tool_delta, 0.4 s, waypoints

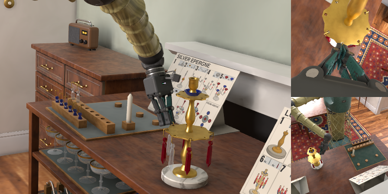R 102 484 1510, 29 91 -30, -71 -1 -70, 2. Base. Camera 657, 2 26 96, 100 -7 0

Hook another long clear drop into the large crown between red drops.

R500500501500500500520 B500500500
